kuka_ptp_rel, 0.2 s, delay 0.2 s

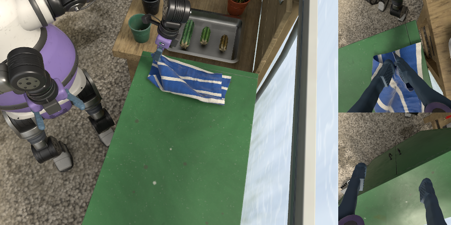R joints 114 0 -88 75 -67 98 -103, 440 67 1190, 0 0 -100, 0 100 0, 100. L joints -32 83 46 116 108 -103 67, 322 436 1067, -10 -28 -96, -66 73 -15, 2. Torso joints 277. Camera 876 136 1886, -37 24 -90, 52 85 1

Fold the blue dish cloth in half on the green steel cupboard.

R: PTP_REL {A1 -0.09, A2 0.02, A3 -0.07, A4 0.09, A5 -0.06, A6 -0.11, A7 0.03}
L: PTP_REL {A1 -1.04, A2 -1.23, A3 -1.31, A4 0.01, A5 -2.23, A6 1.86, A7 -4.58}
L: GRIP(4.3)
SET_torso({t1 1.1})
